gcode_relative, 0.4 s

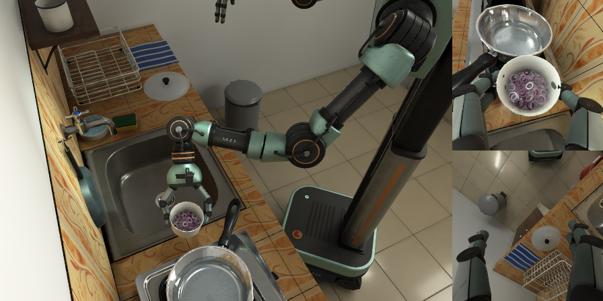R 657 -237 1162, 0 0 -100, 0 100 0, 126, tips 0 -75 146, 12 74 147, -12 74 147. L 458 615 1044, -31 68 -67, 85 51 13, 76, tips 0 49 146, 12 -46 147, -12 -44 147. Camera 208 1015 1866, 22 -61 -76, -94 -34 0

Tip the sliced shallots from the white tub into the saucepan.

T1 G91 G1 X0.0 Y0.5 Z0.2
T2 G91 G1 X-2.0 Y17.5 Z16.9 A0.0 B-1.6 C0.7 S61.9
